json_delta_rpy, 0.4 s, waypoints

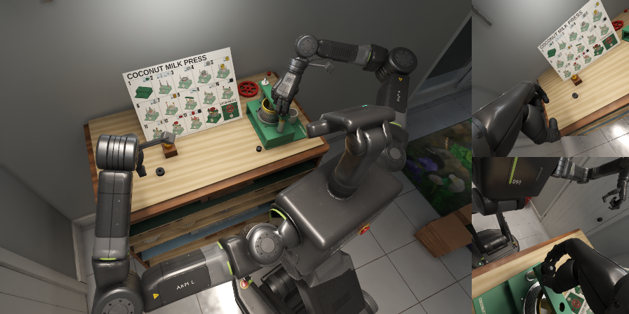R 375 -166 213, 0 -1 -100, -35 94 0, 24, tips 15 27 124, 24 65 125, 6 67 126, -10 40 63, -21 39 57. L 373 369 320, -1 0 -100, -98 18 1, 21, tips 17 -22 107, 17 -72 108, 6 -43 74, -10 -40 66, -22 -39 60. Base. Camera -113 398 977, 45 -32 -83, -57 -82 1

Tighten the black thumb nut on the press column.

{"right": {"position": {"x": -0.4, "y": -0.2, "z": 0.6}, "rotation": {"roll": 0.0, "pitch": -0.3, "yaw": -45.4}, "grip": 0.10, "thumb": {"thumb_x": 2.1, "thumb_y": 20.6, "thumb_z": -6.1}, "index": {"index_x": -2.2, "index_y": -10.9, "index_z": -2.9}, "middle": {"middle_x": -0.6, "middle_y": -12.2, "middle_z": -4.9}, "ring": {"ring_x": 0.0, "ring_y": 0.1, "ring_z": -4.1}, "little": {"little_x": 0.0, "little_y": 0.6, "little_z": -3.0}}, "left": {"position": {"x": -0.4, "y": 0.0, "z": 0.1}, "grip": 0.22, "thumb": {"thumb_x": 0.0, "thumb_y": -0.1, "thumb_z": 0.0}, "index": {"index_x": 0.3, "index_y": -0.2, "index_z": 0.1}, "middle": {"middle_x": 0.0, "middle_y": 0.0, "middle_z": 0.1}, "ring": {"ring_x": -0.1, "ring_y": 0.0, "ring_z": -0.1}, "little": {"little_x": 0.3, "little_y": 0.0, "little_z": 0.1}}, "base": {"forward": 0.1, "left": -0.1, "turn_left": 0.0}}
